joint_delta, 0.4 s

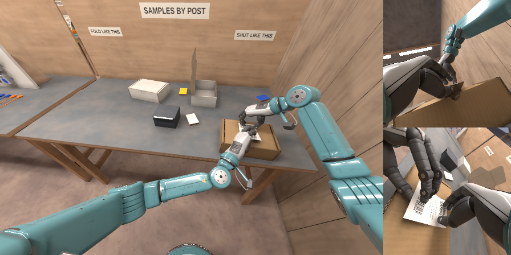R joints 63 25 -28 79 61 -81 -44, 636 -186 873, 17 -5 -98, 41 91 3, 28, tips 15 25 124, 21 68 125, 4 68 126. L joints 46 -1 -72 80 -76 -41 118, 554 -181 884, 71 -60 -37, -46 1 -89, 13, tips 14 -32 124, 21 -60 125, 4 -60 124. Torso joints 218. Base. Head 8 45. Camera 185 12 1274, 70 10 -71, 14 -99 0

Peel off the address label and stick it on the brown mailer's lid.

R495499496490496506493502t501500500i501505501m500500500 L501499501499501501499505t501504500i500499500m500498501 B500500500
